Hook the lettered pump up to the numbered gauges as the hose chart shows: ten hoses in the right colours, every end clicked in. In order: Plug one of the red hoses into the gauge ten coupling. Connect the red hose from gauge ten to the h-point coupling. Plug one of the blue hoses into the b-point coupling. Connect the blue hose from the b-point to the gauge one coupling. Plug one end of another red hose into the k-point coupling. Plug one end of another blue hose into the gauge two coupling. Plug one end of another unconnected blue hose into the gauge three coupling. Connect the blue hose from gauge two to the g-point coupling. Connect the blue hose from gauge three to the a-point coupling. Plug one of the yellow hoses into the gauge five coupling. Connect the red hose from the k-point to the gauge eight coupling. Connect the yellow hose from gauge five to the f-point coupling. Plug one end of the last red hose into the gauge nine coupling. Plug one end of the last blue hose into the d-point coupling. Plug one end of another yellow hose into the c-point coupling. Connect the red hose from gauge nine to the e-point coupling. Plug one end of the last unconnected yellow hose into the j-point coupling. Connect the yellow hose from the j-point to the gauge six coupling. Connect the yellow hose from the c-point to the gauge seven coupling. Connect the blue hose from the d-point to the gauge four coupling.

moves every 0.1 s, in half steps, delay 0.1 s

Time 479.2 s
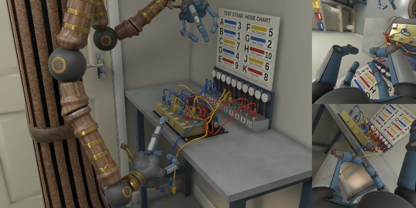C523 R507658512552503585585500448021t500479663i646500658m500520663r354500657e435563483 L548560581525565428412546510052t500536679i536500679m500464679r464500679e444569614

L487482494492528487500
L489484495492526489500
L492486497493522491500
L494490497495514495500
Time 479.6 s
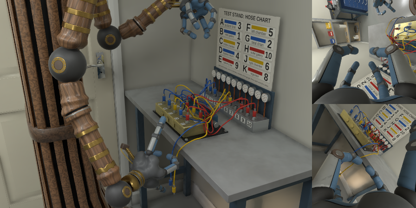C523 R507658512552503585585500448021t500479663i646500658m500520663r354500657e435563483 L546556580515558420421556526052t500536679i536500679m500464679r464500679e448568616

L494494499497508496500
hold
hold
hold
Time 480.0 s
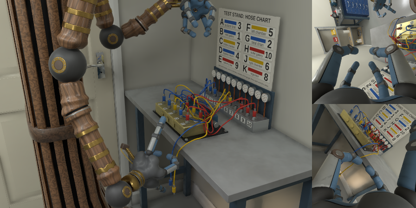C523 R507658512552503585585500448021t500479663i646500658m500520663r354500657e435563483 L545555579511556418425559530052t500536679i536500679m500464679r464500679e450568616

R498502500 L498502500
R498510500e500512500 L498510500e500510500
R498520500e498522500 L496522501e502524500
R498530500e496532501 L496530501e502534500
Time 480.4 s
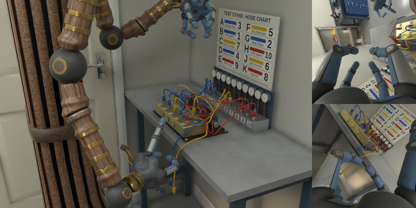C523 R507660512552503585585500448021t500479663i646500658m500520663r354500657e435564483 L545557579511556418425559530052t500536679i536500679m500464679r464500679e450568616

R498538500e502540500 L498538500e500538500
R498548500e512544498 L498546500e498540500
R498548500e514544498 L496548501e496542499
R498542500e504542499 L496542501e498540498
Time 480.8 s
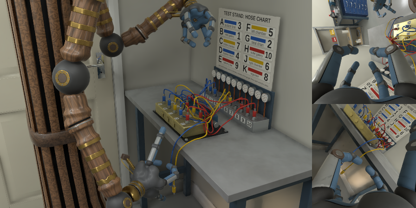C523 R506669512552503585585500448021t500479663i646500658m500520663r354500657e436572483 L545566579511556418425559530052t500536679i536500679m500464679r464500679e449577616

R500538500e498540500 L496538501e502540500
R500540500e498540500 L496538501e502540502
R498540500e500540500 L498540500e502540502
R498540500e502540500 L498540500e500540500
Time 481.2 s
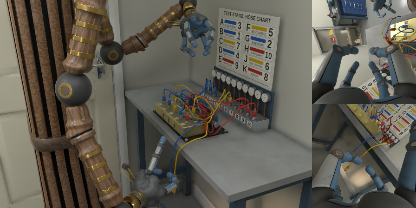C523 R507679512552503585585500448021t500479663i646500658m500520663r354500657e437582483 L545576579511556418425559530052t500536679i536500679m500464679r464500679e449586616

R498538500e498540500 L498538500e502540500
R498540500e498540500 L496538501e502540500
R498542500e500542500 L496540501e500540500
R500540500e502542502 L498542500e500540500
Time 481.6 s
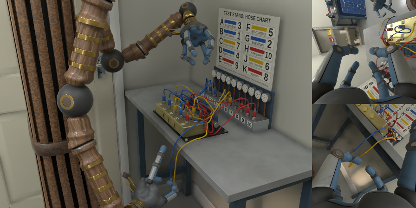C523 R506688512552503585585500448021t500479663i646500658m500520663r354500657e437591483 L545585579511556418425559530052t500536679i536500679m500464679r464500679e449595616

R498538500e496540501 L498538500e502540502
R498540500e498540500 L498538500e502540500
R498540500e500540500 L496540501e500540500
R500538500e498540500 L496538501e500540500
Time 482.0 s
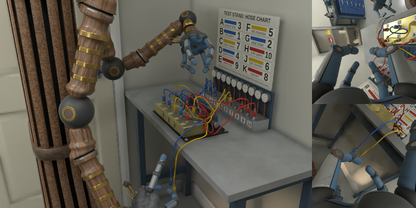C523 R507697512552503585585500448021t500479663i646500658m500520663r354500657e437600483 L545594579511556418425559530052t500536679i536500679m500464679r464500679e449604616

R498538500e496540501 L498536500e502540502
R498540500e498540500 L498538500e502540502
R498540500e500540500 L498540500e502540500
R500538500e498540500 L498538500e502540500
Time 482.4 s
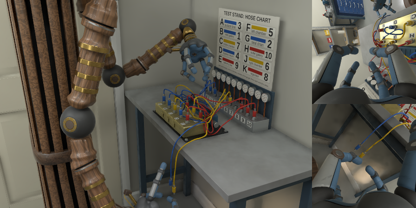C523 R507706512552503585585500448021t500479663i646500658m500520663r354500657e437609483 L545603580511556418425559530052t500536679i536500679m500464679r464500679e449613616

R498532500e488538502 L498532500e504540501
R498522500e482530502 L496524501e506534501
R498512500e490518501 L496512501e504520499
hold
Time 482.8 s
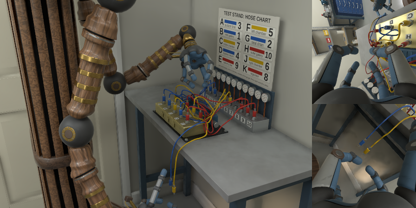C523 R507712512552503585585500448021t500479663i646500658m500520663r354500657e435617483 L545610579511556418425559530052t500536679i536500679m500464679r464500679e450622616

hold
L498502500
hold
hold
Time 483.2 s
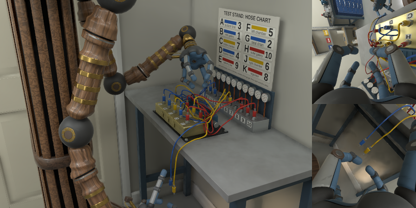C523 R507713512552503585585500448021t500479663i646500658m500520663r354500657e435618483 L545610579511556418425559530052t500536679i536500679m500464679r464500679e450622616

R509502519504500497500
R519504538508500497500
R524506541507500495500
R519504536505500495500
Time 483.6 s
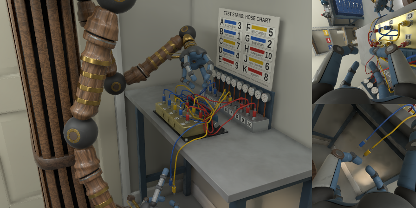C523 R510713517552499585585500448021t500479663i646500658m500520663r354500657e438619485 L545610579511556418425559530052t500536679i536500679m500464679r464500679e450623616

R511502523504500497500
R504500512
hold
R500500502
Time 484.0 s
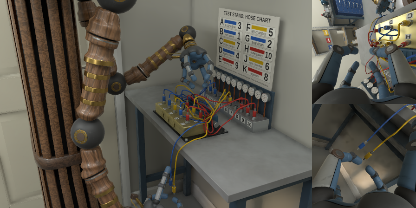C523 R512713521552496585585500447021t500479663i646500658m500520663r354500657e443621487 L545610579511556418425559530052t500536679i536500679m500464679r464500679e450623616

hold
hold
hold
hold
R503498508
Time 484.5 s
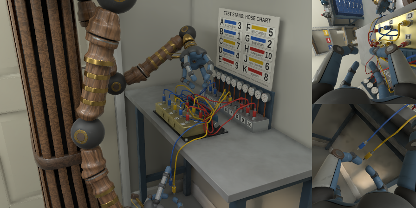C523 R512714521552497585585500448021t500479663i646500658m500520663r354500657e443621487 L545610579511556418425559530052t500536679i536500679m500464679r464500679e450623616

R508496517
R511496521
R511498519
R511498519
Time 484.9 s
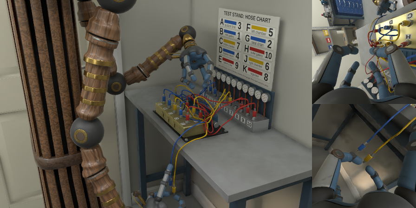C523 R515713525552497585585500448021t500479663i646500658m500520663r354500657e442621488 L545610579511556418425559530052t500536679i536500679m500464679r464500679e450623616

R509498519
R504498512
hold
hold
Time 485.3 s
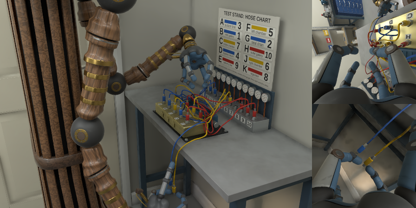C523 R516713528552497585585500448021t500479663i646500658m500520663r354500657e442621490 L545610579511556418425559530052t500536679i536500679m500464679r464500679e450623616

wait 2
Rt500505500m500495500
hold
Rt500505500
Rt500505500m500495500
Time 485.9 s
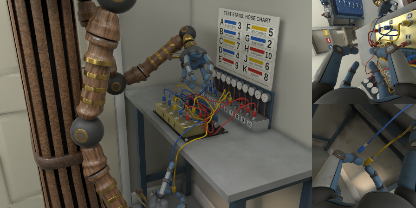C523 R516713528552497585585500448013t500484663i646500658m500516663r354500657e442621490 L545610579511556418425559530052t500536679i536500679m500464679r464500679e450623616

Rt500505500m500495500
Rt500505500m500495500
Rt500505500m500495500
Rt500502498i499500501m500495497r501500501
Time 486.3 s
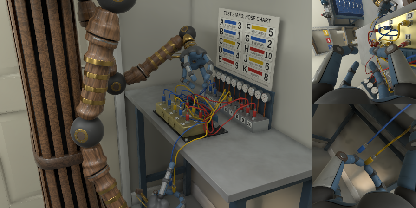C523 R516713528552497585585500448004t500489663i646500658m500512664r354500657e442621490 L545610579511556418425559530052t500536679i536500679m500464679r464500679e450623616

Rt500508492i494500505m500486488r506500505
Rt500512487i492500506m500479480r507500506
Rt500509493i492500506m500486488r508500506
Rt500507495i492500506m500489492r508500506
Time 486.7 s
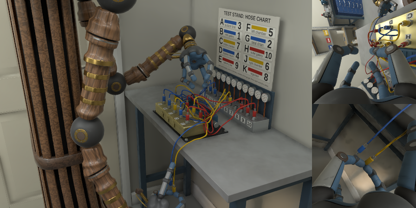C523 R516713528552497585585500448000t500491661i640500662m500509661r359500662e442621490 L545610579511556418425559530052t500536679i536500679m500464679r464500679e450623616

Ri492500506m500489492r508500506
Ri492500505r508500505
Ri492500505r508500505
R497498496i492500505r508500505
